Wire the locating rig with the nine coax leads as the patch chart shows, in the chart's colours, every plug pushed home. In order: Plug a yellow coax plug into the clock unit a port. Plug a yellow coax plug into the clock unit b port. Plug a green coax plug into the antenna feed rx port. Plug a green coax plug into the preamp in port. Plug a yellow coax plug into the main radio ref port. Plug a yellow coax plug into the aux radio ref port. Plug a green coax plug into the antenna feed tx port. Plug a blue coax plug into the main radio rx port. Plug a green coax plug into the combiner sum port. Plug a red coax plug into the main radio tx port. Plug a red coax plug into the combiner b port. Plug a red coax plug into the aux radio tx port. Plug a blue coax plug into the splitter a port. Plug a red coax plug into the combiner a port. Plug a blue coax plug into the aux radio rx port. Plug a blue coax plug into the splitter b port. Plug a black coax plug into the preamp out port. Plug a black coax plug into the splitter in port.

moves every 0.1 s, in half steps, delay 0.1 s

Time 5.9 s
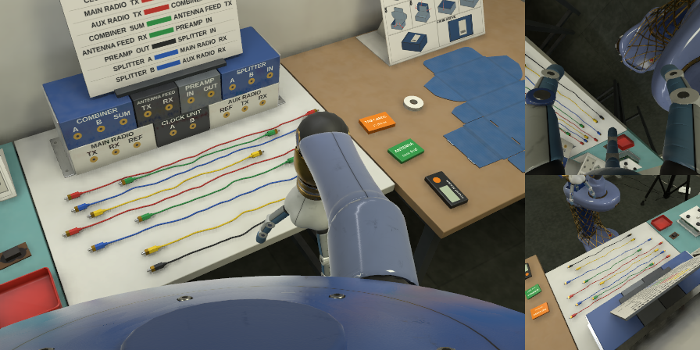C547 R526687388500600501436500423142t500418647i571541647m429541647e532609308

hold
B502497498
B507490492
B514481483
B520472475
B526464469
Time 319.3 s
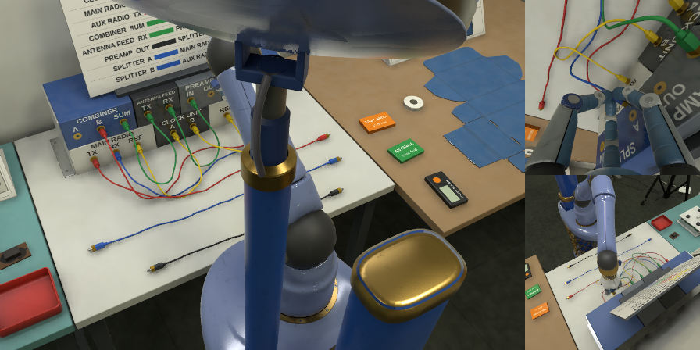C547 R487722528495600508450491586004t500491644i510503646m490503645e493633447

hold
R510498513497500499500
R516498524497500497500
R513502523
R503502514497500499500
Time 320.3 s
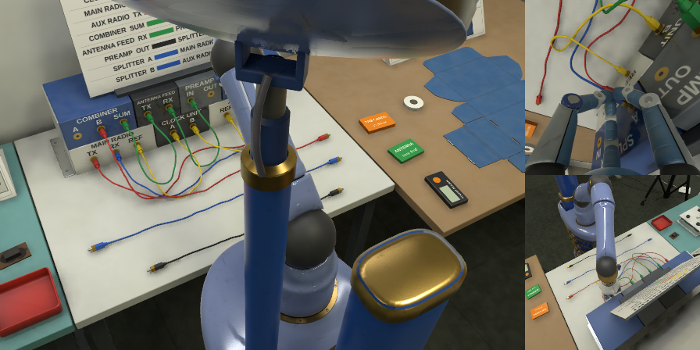C547 R489721534497600506450493587004t500491644i510502645m490503645e494638452

R498492505505500502500
hold
hold
hold
hold
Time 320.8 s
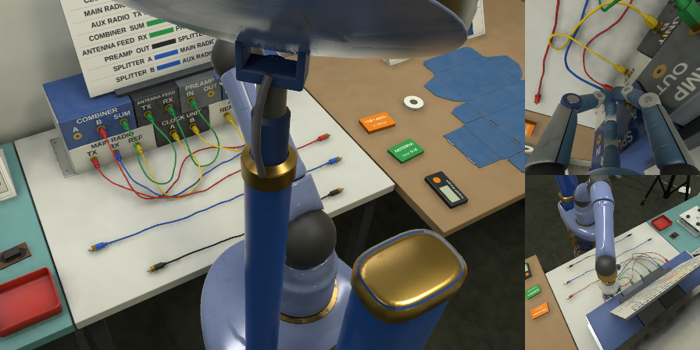C547 R489721534496600508450491586005t500490644i511501646m490502645e494637452

R495496504508500505500
R494494507514500509500
R493492509517500511500t500507497i485497492m514496493
R494490513518500508500i486498493m514497493
R492488514518500508500m513498493
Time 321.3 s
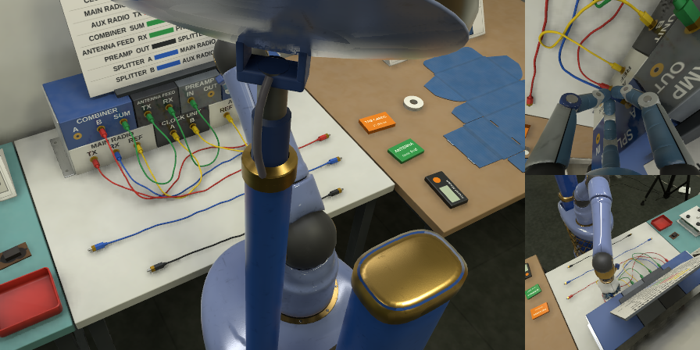C547 R488720535491598516451482585007t500487645i511499645m489500646e496634449

R493490509516500509500
R495492508514500509500i489501495
R497490508514500508500m506500497
R497488508514500508500
R495488508514500508500m506500497
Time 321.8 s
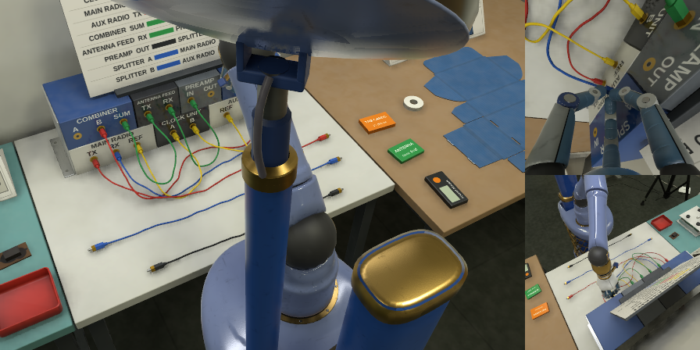C547 R488718536485595527453469582005t500480649i507499643m495499642e498628445

R493490509514500508500
R494490511514500508500
R494490513513500506500
R492492514511500506500e502494493
R491498514508500505500t500514494i494501497m504501498e499498498
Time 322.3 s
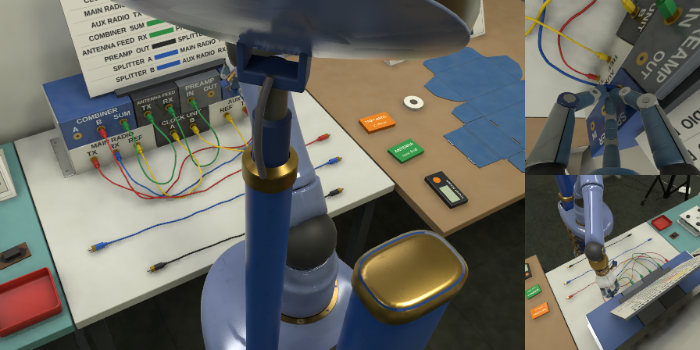C547 R488715536479591536455458579004t500481648i506499643m495500642e501624441

R489498517508500505500t500511496i498503500m500503501
R489498517508500503500
R491498514
R491500514505500502500i498500499
R492502514m502500499
hold
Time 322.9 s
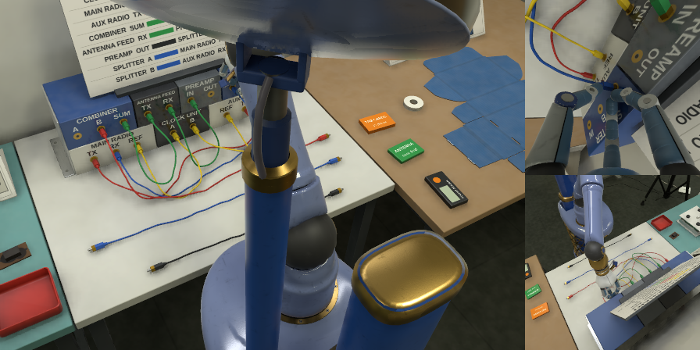C547 R487714538478589539455455577011t500475650i507502644m493502644e502624441

hold
hold
Ri497500498
hold
hold
Ri497500499
Rm503500499
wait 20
R498496501
R505488492505502502500t500515494i500501500m500501500
R512478482503508501500t500508496i506505502m494505502
R521474472497514499500t500494500i510507502m489507503
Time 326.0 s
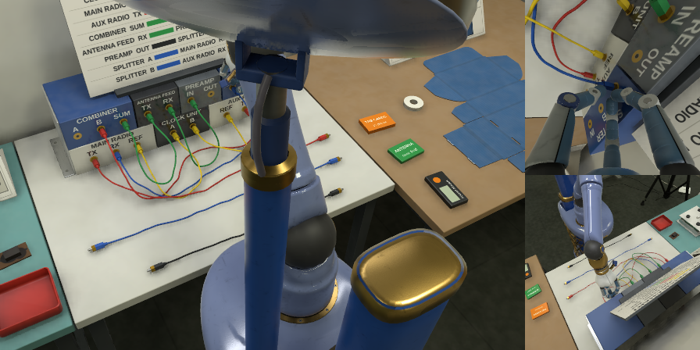C547 R487713537477589540456454577003t500486646i507502644m494503644e503622439

R533478470495522498500t500492501i509507502m490506502
R543490473492530497500i506504501
R549502477490534497500
R552506480490534497500
R556512483490536495500
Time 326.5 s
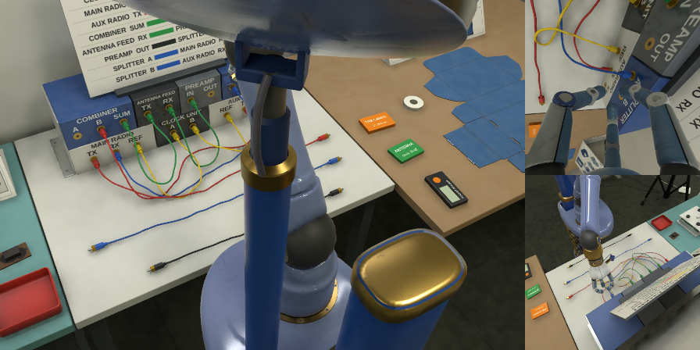C547 R497710530487591539474459587024t500480646i517510647m483510646e502618432

R555516487488536496500
R554518490489536498500
R555518492489536500500
R555520492489536500500
R555522493489536500500
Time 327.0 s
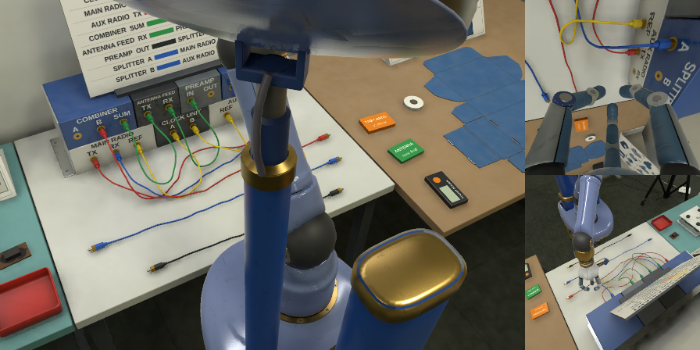C547 R512714526501595532504468595024t500480646i517510647m483510646e499620434

R554522494490536502500
R554524494490536502500
R554526494490536502500
R554526494491536504500
R552526497491536504500e503532535
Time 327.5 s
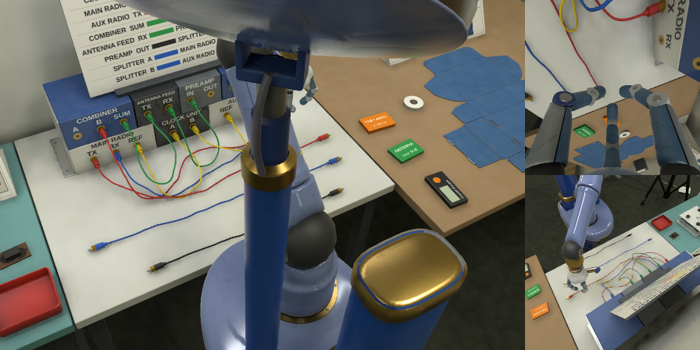C547 R529722524508598519540479589025t500480646i517510647m482510646e499627444

R552528497491534504500e506534538
R552530497491534505500e513532538
R552530497492536507500
R551532498492536507500
R549532498494534507500
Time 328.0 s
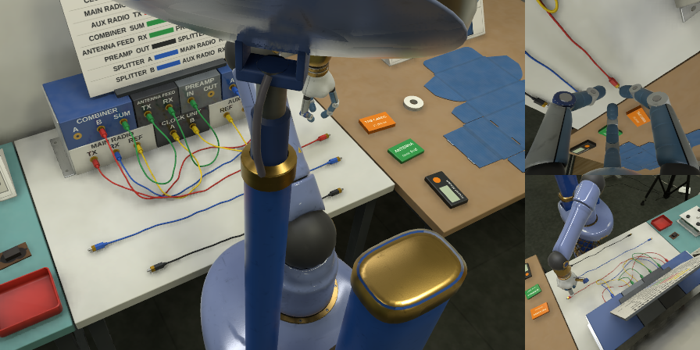C547 R542729523508599509565488575025t500480646i517510647m482510646e501635453

R540532497496530506500
R532530498496526506500
R521522498497518503500
R511514500499512503500
hold
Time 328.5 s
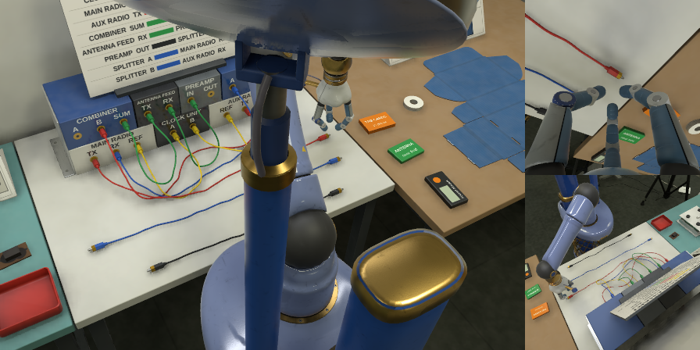C547 R552737523503600502583496555025t500480646i517510647m482510646e508642461

R502502499
hold
R500500500
hold
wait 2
R486518503500502500500
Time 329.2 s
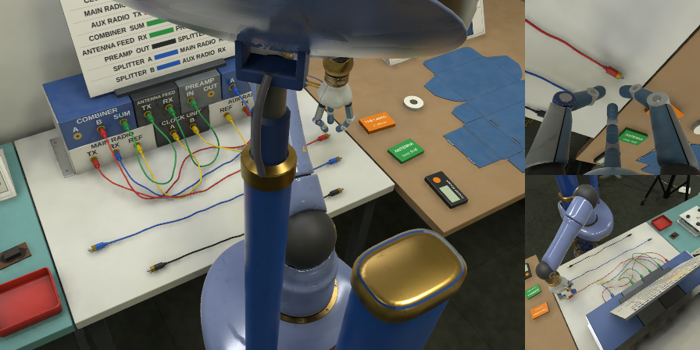C547 R552738523503600502584496554025t500480646i517510647m482510646e508643461

R472538506
R469544510500504500500
R475538508
R486530503
R496522501
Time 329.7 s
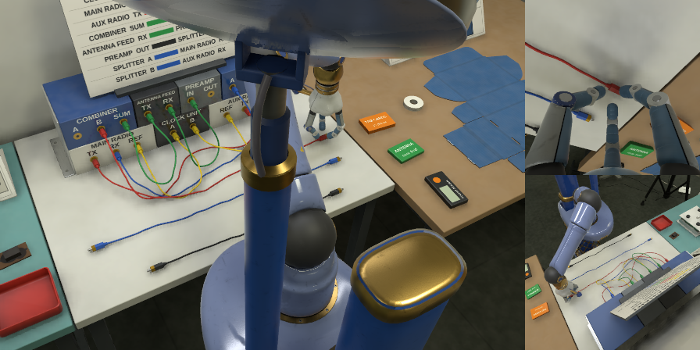C547 R546746524503600502586497552025t500480646i517510647m482510646e505647463

R500514500
R500508500
hold
R500504500t500499501
hold
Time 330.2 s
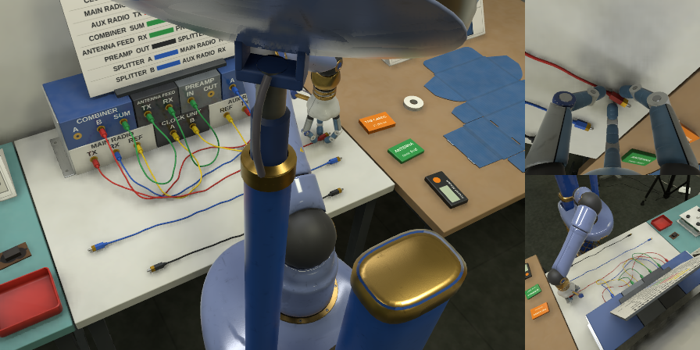C547 R546750525503600502586497552024t500480646i517510647m482510646e505649464

R500502500
Rt500501501i498499500m502499500
Rt500504501i496497500m504498500
Ri496497500
Rt500503500i495497500m504498500
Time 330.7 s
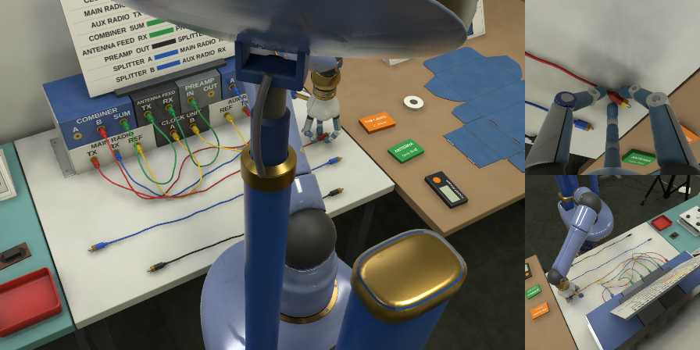C547 R545750524503600502586497552020t500482647i515509647m485509646e505649464

Rt500500499i495498500m504498500
Ri499500500m504498500
Rt500504499i497499498m502499499
Rt500509497i492496495m507496496
hold
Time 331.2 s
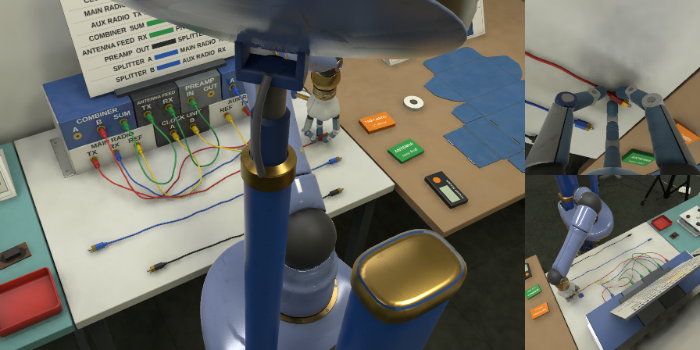C547 R545749524503600502586497552016t500482647i513507647m487507647e505649464

Rt500507497
hold
hold
hold
hold
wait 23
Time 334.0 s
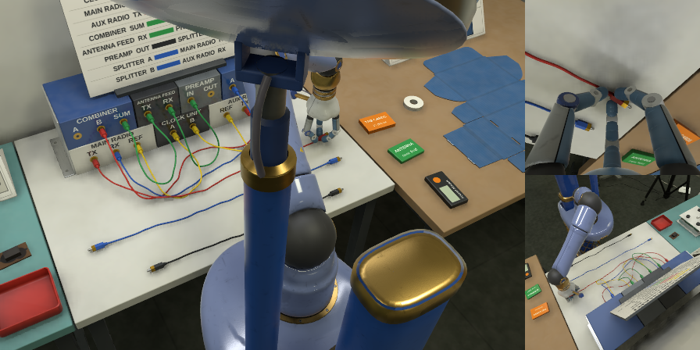C547 R545750524503600502586497552012t500484646i511506646m489506646e505649464

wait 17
R501504502
hold
R503506501
R503504501501500497500
R501504502504500494500
R500504500505500492500
R500502500505502490500
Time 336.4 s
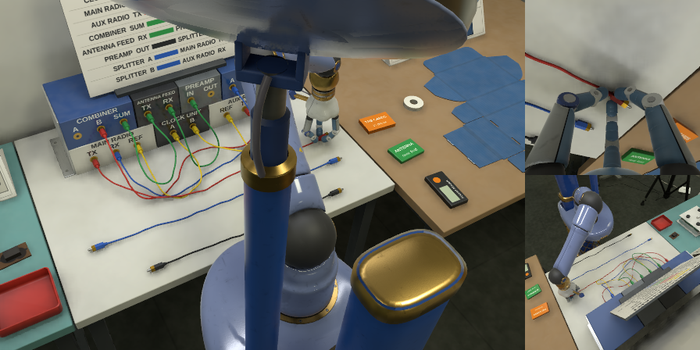C547 R545750524506600504585493552011t500484646i511505645m489505646e503648463

R501502502505502490500
R502502499505500492500
R502500499507500491500
R500500500506500489500t500505498i493497497
R500498500505500490500t500506498i492497497m507498497
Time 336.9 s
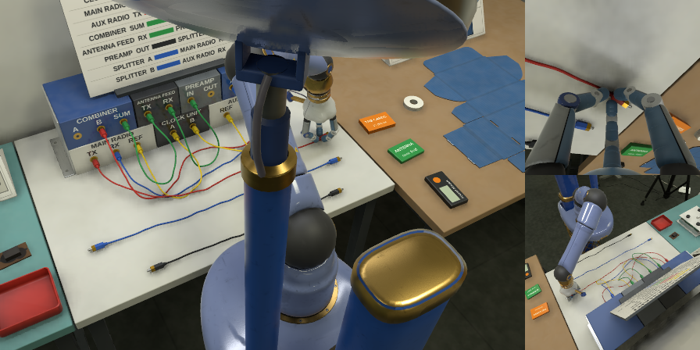C547 R545749524513599508585485551009t500486645i511505645m489505645e500647461

R500498500503500492500t500506498i491496496m508497496
R500498500502500495500t500504498i490496495m509496495
Rt500503498i489495494m510496494
R500498500t500504498m512496494
R500494500t500505498i488495493m513495493e493502498
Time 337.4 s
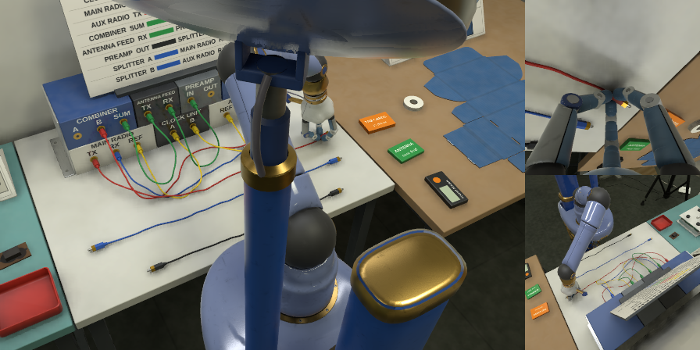C547 R545749524518598510584479550005t500491643i510504645m489504645e496647459

R500490500t500506497i486494492
R500488500m514495492
R500490500
hold
hold
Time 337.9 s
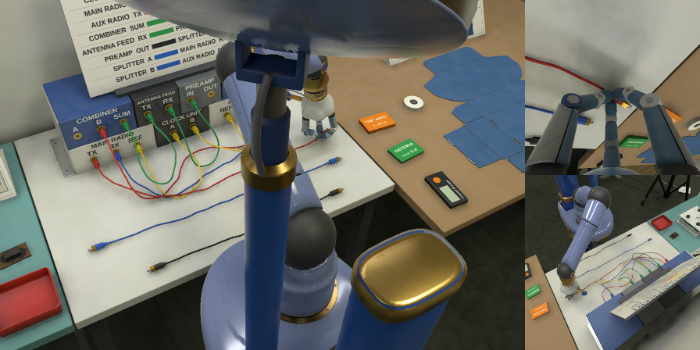C547 R545747524518598510584479550005t500491644i510503645m489503645e495646459

hold
R496486495500496500500
R491472488499490503500
R484464474497480503500
R475466463493470505500
R468466457492466507500
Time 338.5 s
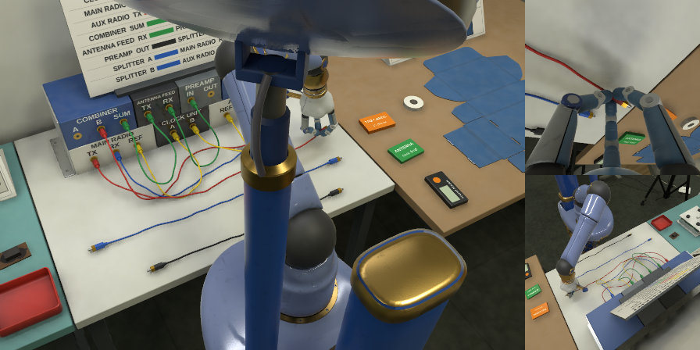C547 R543741520515598511578481560005t500491644i510503645m489503645e496638453

R467466455492464507500
R464466456494464507500
R455468457494464507500
R443472458495464504500
R430474458496466501500
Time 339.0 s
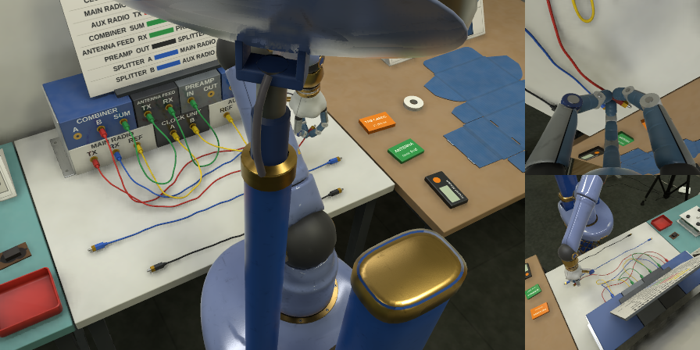C547 R533733510507599510557488581005t500491644i510503645m489503645e498627443

R422474459498468501500e482470443
R421476462498468501500
R421476462498468501500
R423476461498468501500
R421478462498470501500
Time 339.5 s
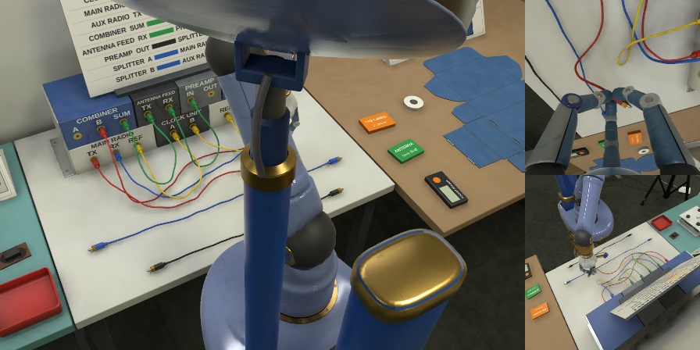C547 R513726499503599511529489595004t500491644i510503645m489503645e495618427

R417482464497474499500
R413486465498478501500
R412490468498482501500
R413490469498484501500
R411490470498484501500
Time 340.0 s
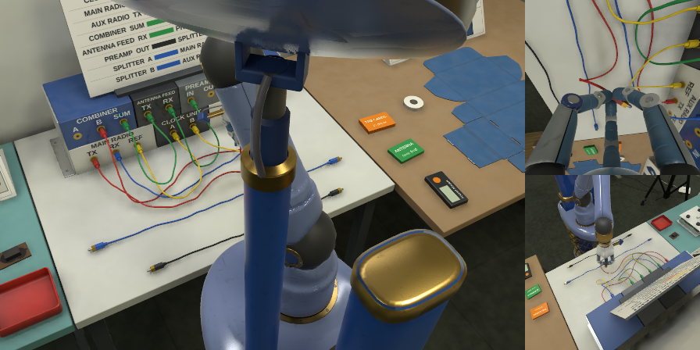C547 R488721488501599510505490599004t500491644i510503645m489503645e493613414

R409490469500484500500e479502474
R409490471500484500500e475504475
R410490473499484503500e476506482
R411490475499484503500
R408492473498484501500
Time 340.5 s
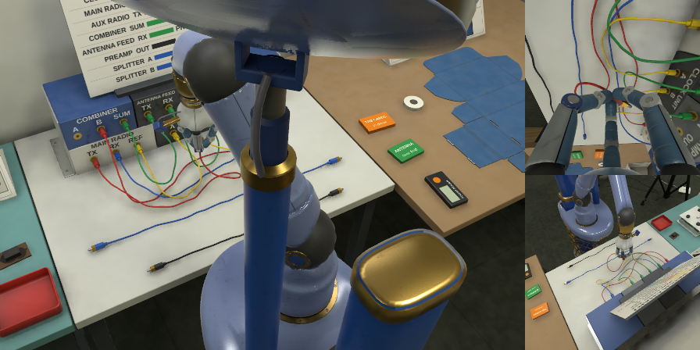C547 R466719480500600510491490599004t500491644i510503645m489503645e488614408

R407492476498484501500
R408490478500484500500
R408490480501484502500
R408490480499484503500
R407490482498484501500
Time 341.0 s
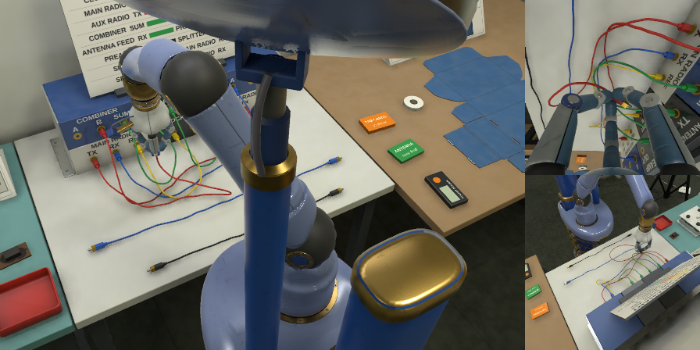C547 R441716473498600509477491597004t500491644i510503645m489503645e480618406

R407490487500484500500
R406492491501484502500
R409500497499484503500e452544510
R411510502499484503500
R414522510501484502500
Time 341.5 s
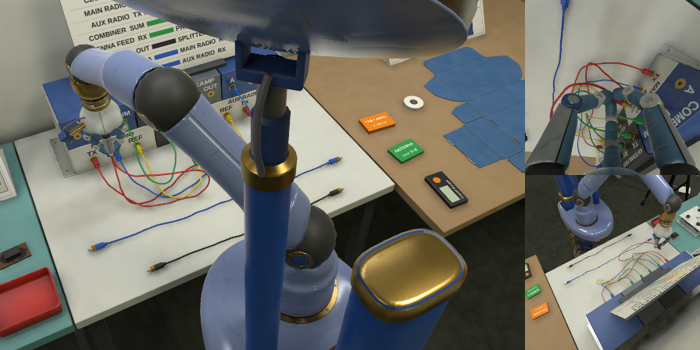C547 R413714470497600508461492592004t500491644i510503645m489503645e466630408

R426528518501486502500
R444528526501488502500
R461522526499492503500
R476514522499494503500
R489510515501496502500
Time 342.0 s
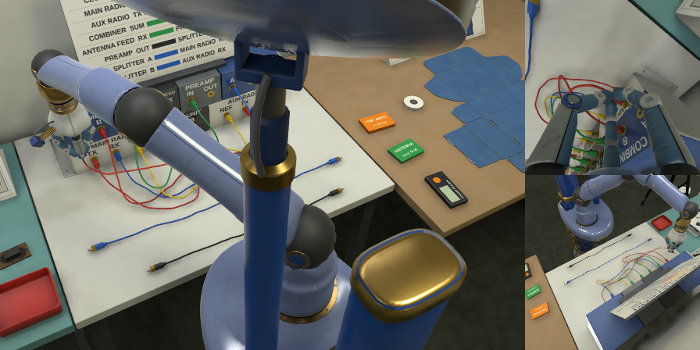C547 R397720474497600507452492587004t500491644i510503645m489503645e458642416

R497504508
R499500503
hold
hold
hold
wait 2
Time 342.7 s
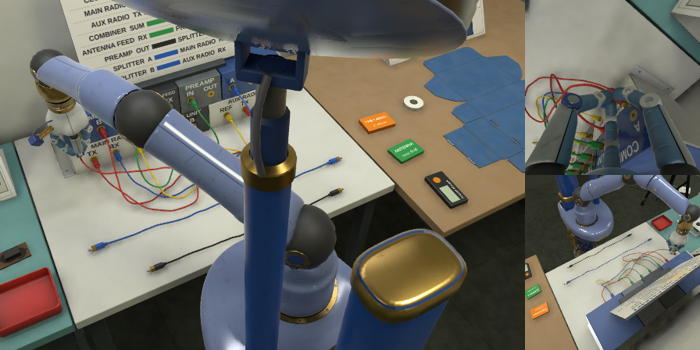C547 R396722476496600507450491586004t500491644i510503645m489503645e457645418

R507500512497500499500
R513500523497502499500
R509500522497502499500
R503500514
R497500510
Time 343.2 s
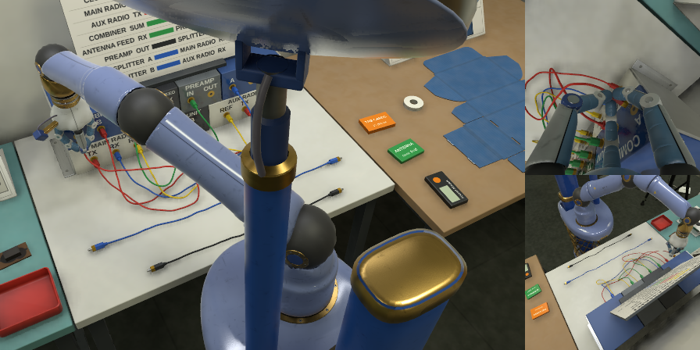C547 R397722480497600506451493587004t500491644i510503645m489503645e457647421

R497500508
R496496506
R497494503503500501500
R499492503505500502500m514495492
R500492504505500502500
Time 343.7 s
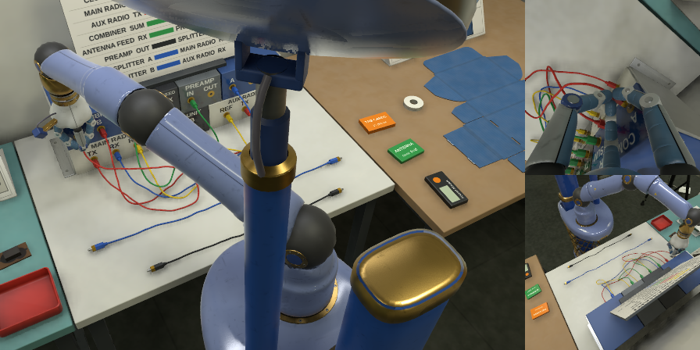C547 R396721481496600507451493587005t500491644i510503645m489503645e457648422

hold
Rt500508496i485494491m515495491
hold
hold
R496494506508500505500t500507497i486495492m514496493
R497492508514500509500t500506497m513496493
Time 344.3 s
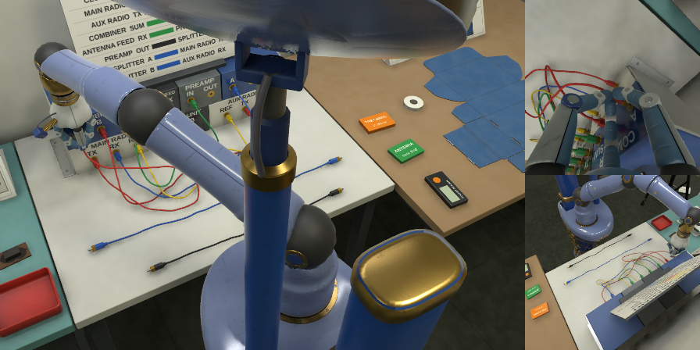C547 R397721482496600508451491587005t500491644i510502645m489502645e457647422

R497488510517498511500i487497493
R496488512516498509500
R494488513516500509500t500509496m513498494
R495492510516500509500i489499495m511500496
R497492510516500509500i490500496m509501496
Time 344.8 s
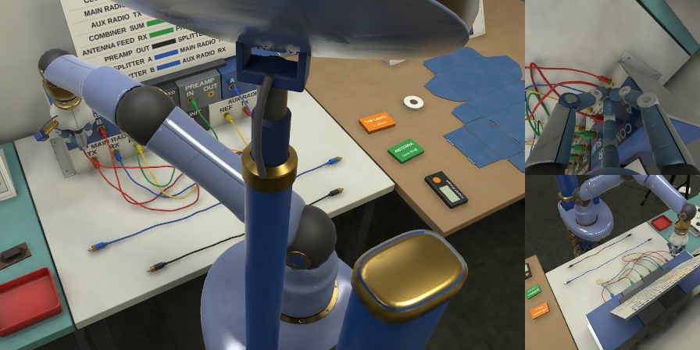C547 R396719483488597521452476584003t500483648i505499642m493499643e459641415

R499488509514500508500i493500497
R497488508514500508500
R497488510514500508500m507500497
R495488510514500508500
R496490512514500508500
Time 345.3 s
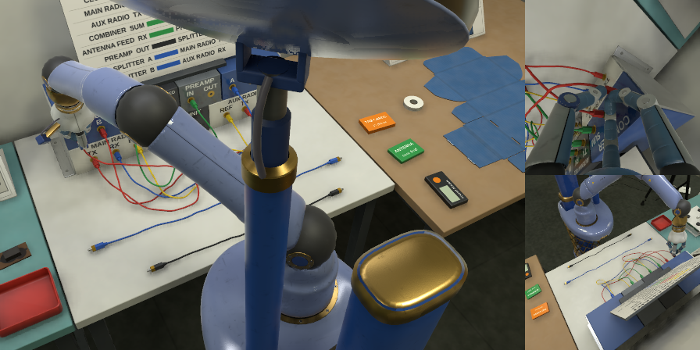C547 R396717483482594531454465581004t500481648i505500643m493500643e461636409

R494492513513500506500
R494494513511500506500t500510495i497501499m503502499
R493494516511500506500t500510496i498502500m502503500
R493496516508500505500
R493498516508500503500
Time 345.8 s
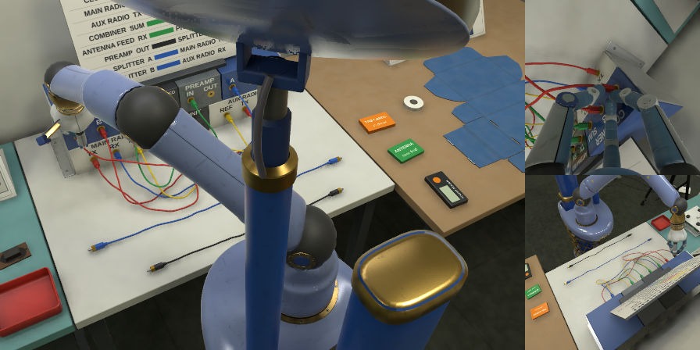C547 R395715484478590538455456578008t500478649i505502644m493502644e462633406

R494500517i498500499
R493500516
hold
Rm503500499
hold
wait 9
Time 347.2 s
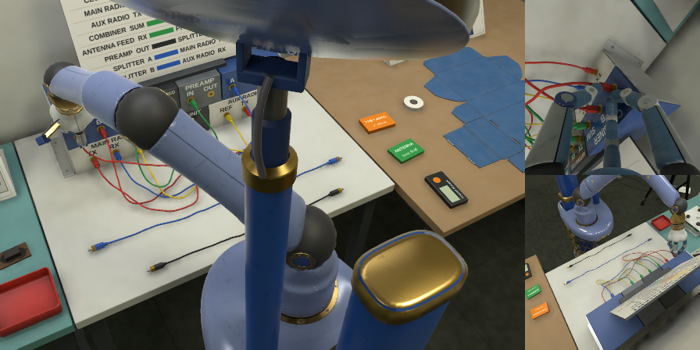C547 R395715485478589539455455577011t500474650i506502644m493503644e462634406

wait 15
R501492504
R508484493t500516494i500501500m501501500
R512476482503494501500t500509495i506505501m495505501
R516476468499486498500t500492501i511507502m491507502
R518482463495478498500t500491502i511506502m490506502
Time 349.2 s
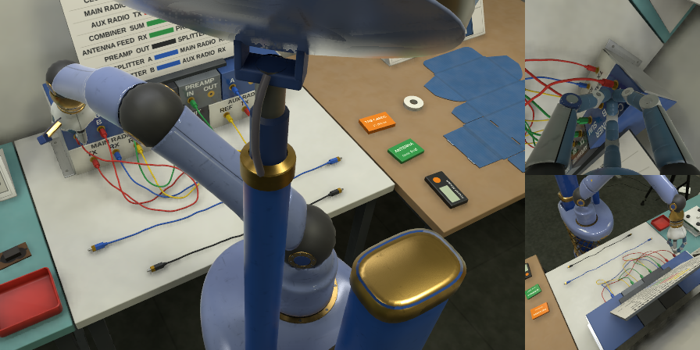C547 R396711482476589539453454576007t500487645i509505645m491505645e464630403

R516490459492472495500
R516498457491466493500i503502501
R515506456491464493500m499501500e527480504
R514512454493464492500e521484505
R510514455492466490500e518488508
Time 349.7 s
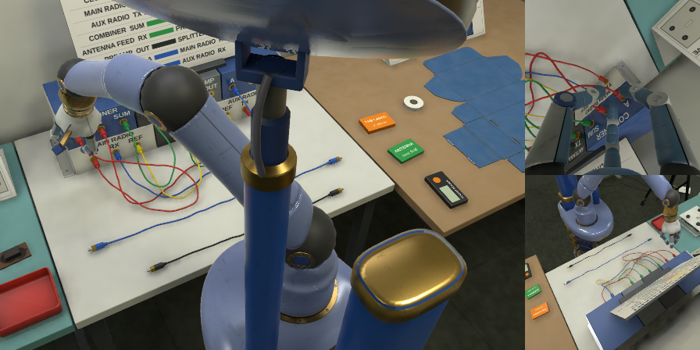C547 R401710470471592526431461561025t500480647i518510647m482510646e473622403

R511516457492466490500e515492511
R509520456492464490500e510494509
R509522456495464491500
R507522458495464491500
R507522458494464490500
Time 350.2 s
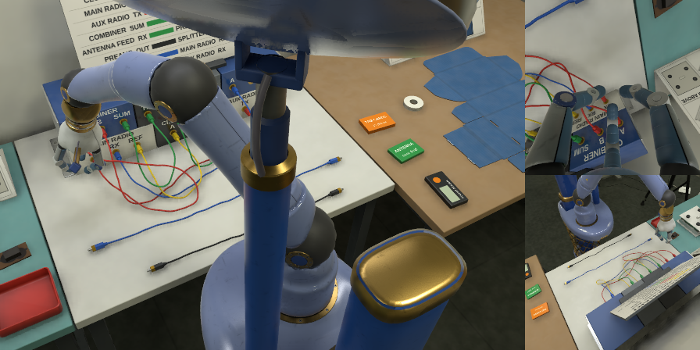C547 R403716458473595512412470536025t500480647i518510647m482510646e477620405

R507524458496466489500
R506526459496466489500
R506526459496464489500
R506528461498464490500
R506530461500464489500
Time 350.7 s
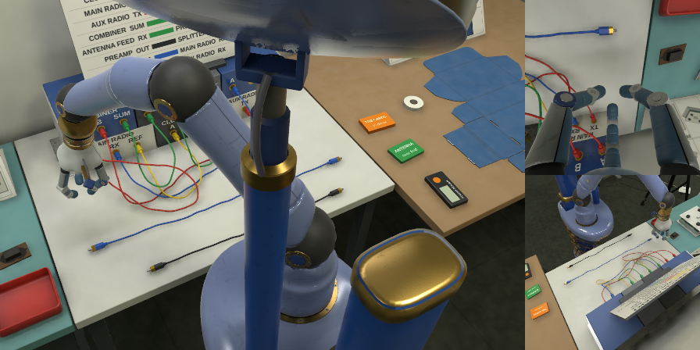C547 R405723445481598501402481502025t500480647i518510647m482510646e476621407

R504530462500464489500
R504532462500466489500
R505532464500466489500
R503534464502466489500
R502534471503468490500
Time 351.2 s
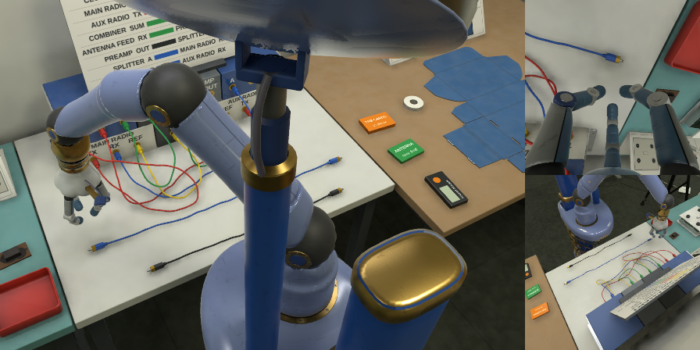C547 R407731436491600497404491473025t500480647i518510647m482510646e473623407

R501530476503472492500
R502522484502480495500
R501514491501488497500
R501508497499494498500
hold
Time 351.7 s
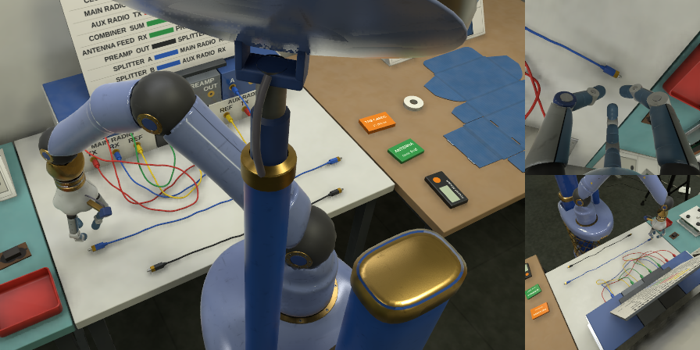C547 R407738431497600498411496454025t500480647i518510647m482510646e469627406

hold
hold
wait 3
R516516496
R532534494e502500493
R534540493e498502494
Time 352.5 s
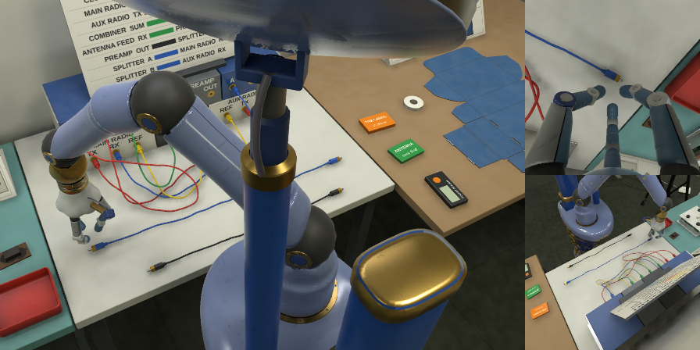C547 R410740431497600498411497454025t500480647i518510647m482510646e469627406

R528536494
R516530498
R506522498
R499514498
R500508500
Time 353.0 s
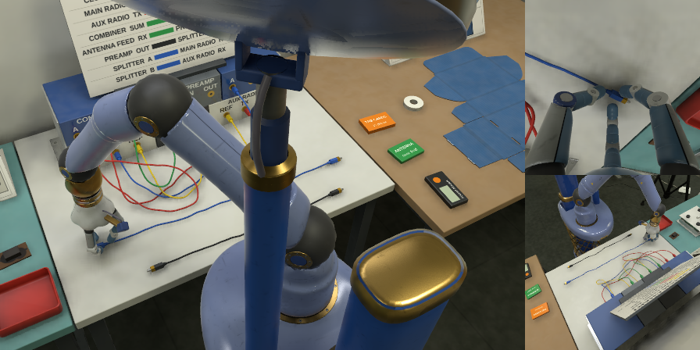C547 R414749430497600498411497454025t500479647i518510647m482510646e467629406

hold
R500504500
hold
Rt500499500
Rt500502500i497499500m502499500
Rt500504500i495497500m504498500
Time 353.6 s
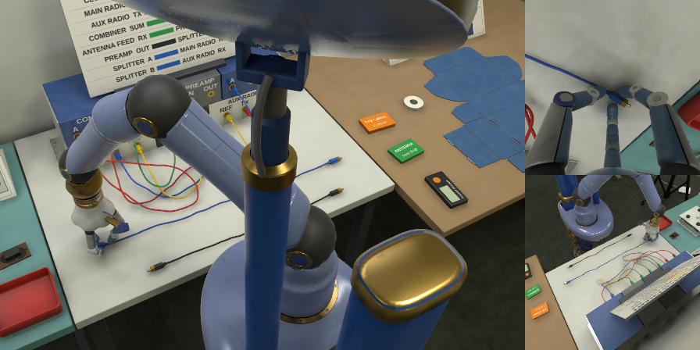C547 R414749430497600498411497454025t500480646i518510647m482510646e467629406

Rm504498500
R499502498501500502500t500499500i495497500m504498500
Rt500499500i499500500m504497500
Rm504497500
Rt500503499i495497497m503498498
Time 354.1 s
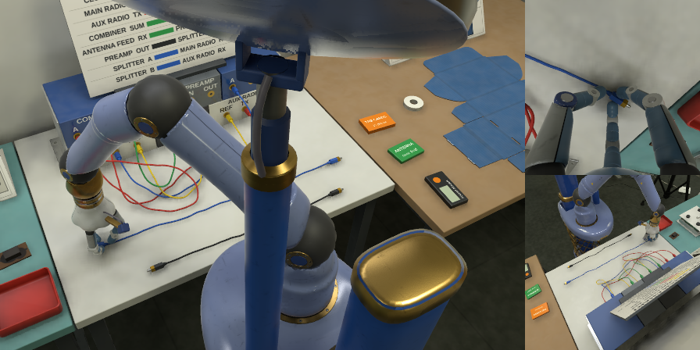C547 R414749430497600499411497454018t500480647i514508647m487507647e467628406

R500504500t500507498i491495496m507497496
Ri491495496
hold
hold
hold
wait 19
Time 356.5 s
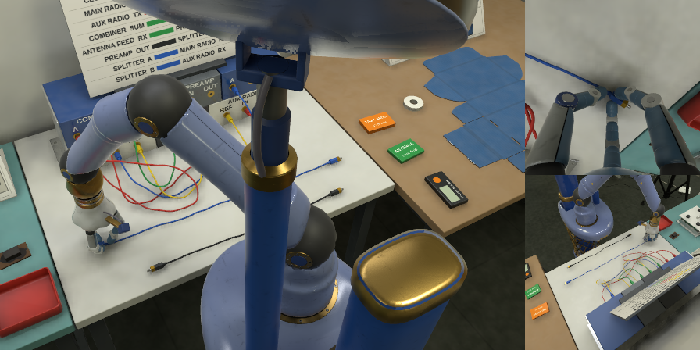C547 R415749430497600499411497454014t500482646i512506646m488506646e467628406

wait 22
R497504499
hold
Rm506498497
hold
R499504498499500503500
R500504500498500505500
R500504500495500508500
R500502500495500508500
R500502500495500510500
